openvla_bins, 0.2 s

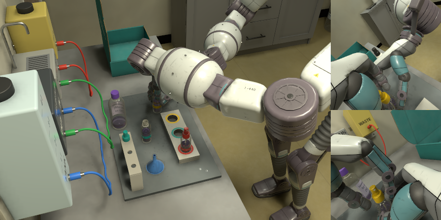R -27 -41 1286, -46 87 -20, -84 -35 41, 25, tips 22 35 153, 30 81 154, 6 81 155. L -26 -69 1254, 2 74 67, -7 67 -74, 30, tips 22 -31 153, 30 -83 155, 6 -80 154. Base. Camera 901, -2 -74 -67

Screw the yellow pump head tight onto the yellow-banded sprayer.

128 129 127 129 141 141 22 129 128 127 128 128 128 128 128 128 128 129 128 126 84 87 59 128 126 128 128 129 128 128 128 128 128 128 128
